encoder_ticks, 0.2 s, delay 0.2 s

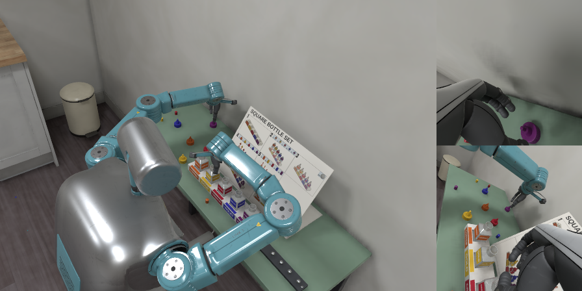R joints 125 17 -86 110 85 -68 53, 441 64 172, 1 1 -100, 69 73 1, 11, tips 17 28 106, 17 65 108, 6 43 74. L joints 108 37 -92 53 57 -84 77, 698 431 65, 0 -1 -100, -50 -86 1, 47, tips 15 -16 124, 23 -78 125, 6 -78 125. Torso joints 200. Base. Camera -148 -657 1092, 47 58 -66, 81 -59 6
3475,2244,1074,3303,3011,1274,2653,11,17,28,106,17,65,108,6,43,74,3275,2470,996,2653,2698,1095,2924,47,15,-16,124,23,-78,125,6,-78,125,200,0,0,2048

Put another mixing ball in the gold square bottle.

3455,2469,1063,3480,3017,1279,2619,11,17,29,106,17,65,107,6,44,74,3277,2471,997,2657,2698,1092,2925,47,15,-15,124,23,-78,125,6,-77,125,199,0,0,2048
